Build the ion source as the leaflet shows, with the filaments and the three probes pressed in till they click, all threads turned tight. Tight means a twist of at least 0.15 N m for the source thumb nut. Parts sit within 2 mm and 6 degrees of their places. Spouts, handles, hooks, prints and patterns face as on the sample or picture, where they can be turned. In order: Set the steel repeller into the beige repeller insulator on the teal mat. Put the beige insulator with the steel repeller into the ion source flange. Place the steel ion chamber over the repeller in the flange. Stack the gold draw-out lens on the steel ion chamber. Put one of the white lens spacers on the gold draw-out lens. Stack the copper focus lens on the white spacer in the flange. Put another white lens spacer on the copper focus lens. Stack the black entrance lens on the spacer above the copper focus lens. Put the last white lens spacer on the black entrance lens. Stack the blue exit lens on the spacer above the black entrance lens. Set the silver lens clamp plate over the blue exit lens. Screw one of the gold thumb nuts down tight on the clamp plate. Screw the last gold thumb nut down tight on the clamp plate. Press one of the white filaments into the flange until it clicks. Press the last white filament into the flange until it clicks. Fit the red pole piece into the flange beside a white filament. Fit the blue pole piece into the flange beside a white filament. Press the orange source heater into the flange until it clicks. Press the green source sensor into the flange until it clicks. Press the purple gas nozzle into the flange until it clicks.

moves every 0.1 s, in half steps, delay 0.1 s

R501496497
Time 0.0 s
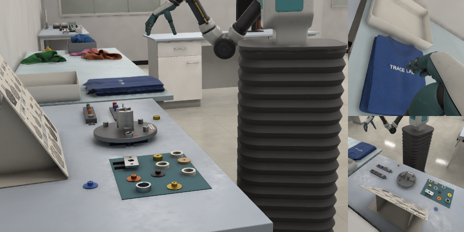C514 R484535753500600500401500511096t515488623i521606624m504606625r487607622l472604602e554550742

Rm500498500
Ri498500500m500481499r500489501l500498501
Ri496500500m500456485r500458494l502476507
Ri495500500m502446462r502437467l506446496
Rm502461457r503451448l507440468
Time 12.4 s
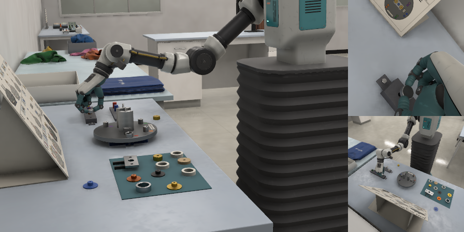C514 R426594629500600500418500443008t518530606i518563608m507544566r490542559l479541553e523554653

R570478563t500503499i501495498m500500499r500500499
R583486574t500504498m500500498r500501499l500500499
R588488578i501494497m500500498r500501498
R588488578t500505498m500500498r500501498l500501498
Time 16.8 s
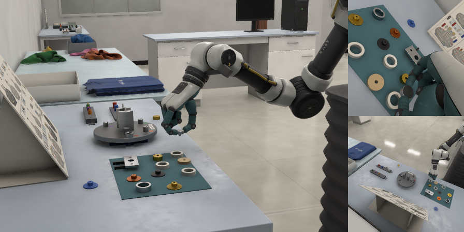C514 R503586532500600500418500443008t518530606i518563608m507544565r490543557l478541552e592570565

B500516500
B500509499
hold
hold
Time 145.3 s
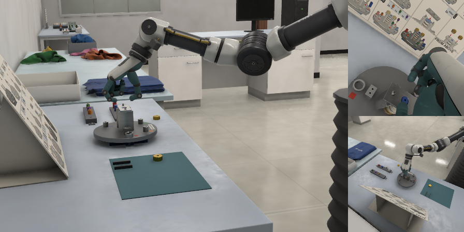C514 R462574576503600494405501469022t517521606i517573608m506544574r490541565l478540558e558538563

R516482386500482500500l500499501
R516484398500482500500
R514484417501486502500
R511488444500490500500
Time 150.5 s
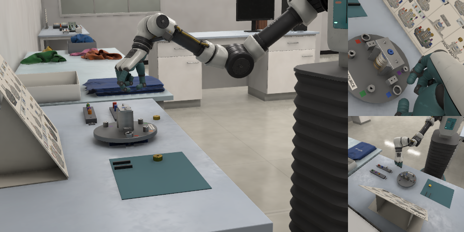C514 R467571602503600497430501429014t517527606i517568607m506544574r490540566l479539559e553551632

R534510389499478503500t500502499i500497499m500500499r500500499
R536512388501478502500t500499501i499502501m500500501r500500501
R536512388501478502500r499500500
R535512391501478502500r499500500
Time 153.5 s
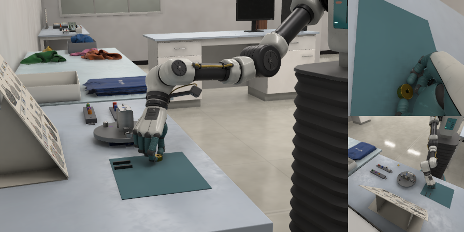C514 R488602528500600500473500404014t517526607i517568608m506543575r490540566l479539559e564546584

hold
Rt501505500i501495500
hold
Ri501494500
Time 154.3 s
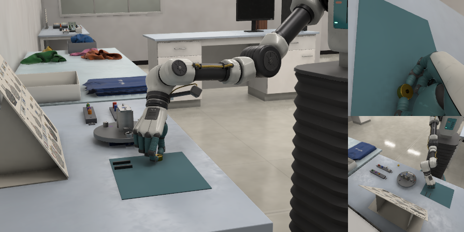C514 R488602528500600500473500404010t518528606i518564608m506543574r490540566l479539559e564546584

Rt501508497i501493497m500500497r500500497l501501497
Ri501492497m500500497r500500497
R502496499m500500497l501501498
Rm500500497r499500497l500500498
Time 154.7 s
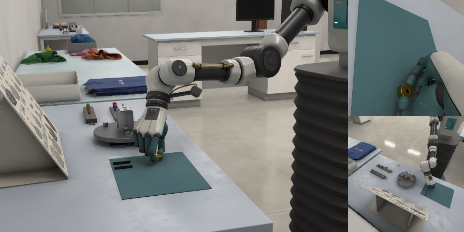C514 R488602528500600500473500404009t518530606i518564608m506544570r491540562l479540555e564546584

R502492499
R502490499t500507497m500500497r500501497l500500498
R503484501
R503474501m500500497r500501498l500501498
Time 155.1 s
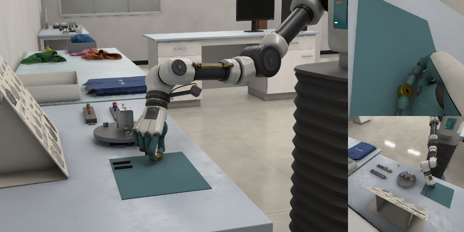C514 R488601528500600500473500404008t518530606i518564608m506544567r490540559l479540553e564546584

R501456502500504500500
R498440508500510500500
R484436533500514500500m500501499r499501499l500501500
R470440562500516500500
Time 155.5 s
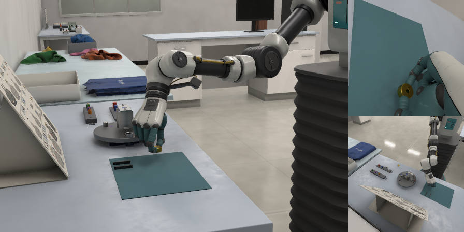C514 R488596528500600500471500404008t518530606i518564608m506544564r490541557l479541551e565547584

R455448585500518500500
R451454590500518500500r500502499
R449458591500518500500
R451456590500516500500
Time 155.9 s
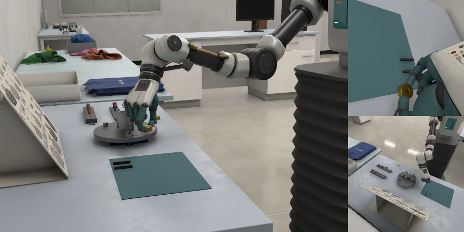C514 R480585542500600500459500409009t518530606i518564608m506545563r490542556l478542551e561548591

R452456591500516500500
R452456591502518499500
R453458589502518499500
R456464582500516500500
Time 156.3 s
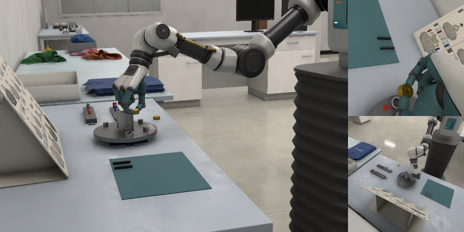C514 R470577560500600500449500414009t518530606i518564608m506545563r490543556l478542551e555547601

R469488561501512502500
R481510539
R495516515
hold
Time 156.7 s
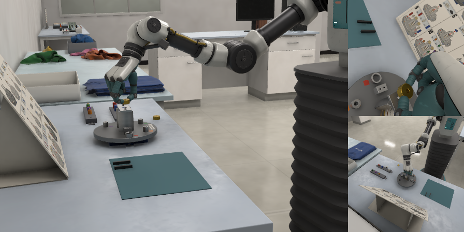C514 R463574573500600500442500418009t518530606i518564608m506545563r490543556l478542551e551545608

R503498498
hold
hold
R503500498500502504500
R503504498501502506500
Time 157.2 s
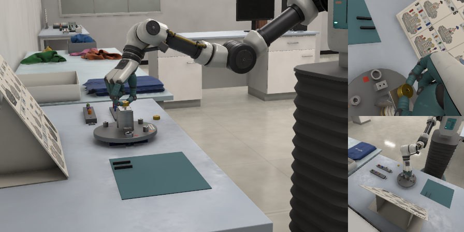C514 R463576573500600500442500418009t518530606i518564608m506545563r490543556l478542551e551545608

R504506500
R503504498
R503502498
hold
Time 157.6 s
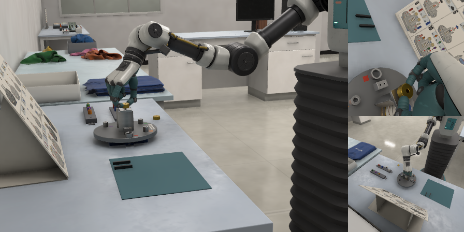C514 R463577573497600501442499419009t518530606i518564608m506545563r490543556l478542551e552547608

hold
hold
R503500501500506500500
R503502501500546500500
R505502501500590500500
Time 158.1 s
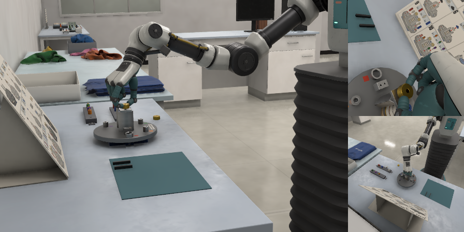C514 R463577573497600501441499419009t518530606i518564608m506545563r490543556l478542551e552547608

R505500501501616502500
R505500501501622502500
R505500501502620499500
R506500499500618500500
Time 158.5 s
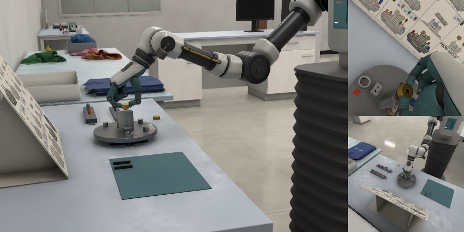C514 R463577574498600502404499472009t518530606i518564608m506545563r490543556l478542551e560553599

R504500500501598502500
R504498500501556502500
R504498500503520501500
hold
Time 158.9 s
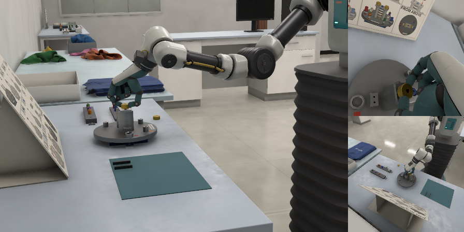C514 R464577574499600503405498531009t518530606i518564608m506545563r490543556l478542551e561548590

hold
R503500501t500505498i501493497
Rt500502499i501497499
Rt500499500i500501500
Rt500497500i500503500
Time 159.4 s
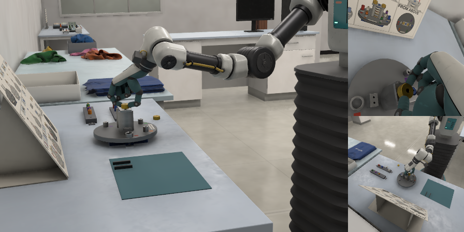C514 R464578574499600504406498535009t518530606i518564608m506545563r490543556l478542551e561547590

Rt499494502i499505500
Rt497485502i497516501m500499505r500499502l500500502
Rt497483510i498519512m500500506r500498506l500499503
Rt498485512i499513512m500500506r500499504l501497504
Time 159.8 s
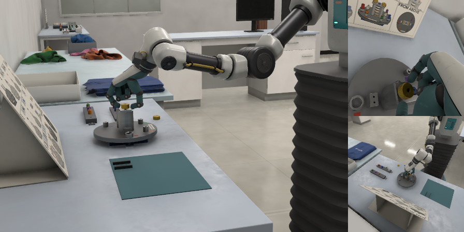C514 R464578574500600504406498535026t516519608i516576610m506544566r490543557l478542552e561548590

R503494498i500505507m500500506r500497504l501498505
Ri500502503m500499505r500498504l500500503
Ri500502501l500500503
Rt501499501r500500502
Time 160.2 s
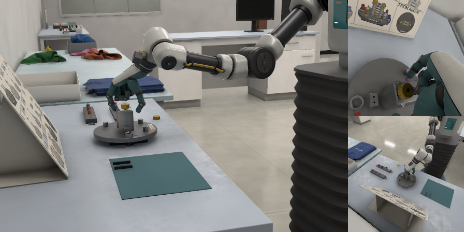C514 R464578574500600504406498535042t515507619i515586620m506543573r490540563l478539557e561548590

R502494499t500499500r500500502
R502484499t500499500l501500501
R503474501r500501501
R504470500500490500500
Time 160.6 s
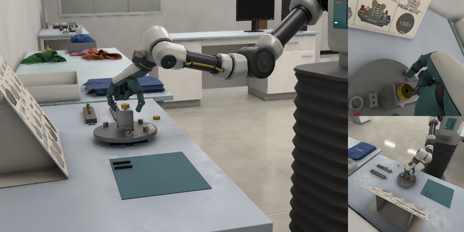C514 R463577574500600504406498535044t515507620i515587621m506543574r490540565l479539559e561547590

R507474500499480498500
R508482502497470499500
R508490502497464499500
R510496501498460501500
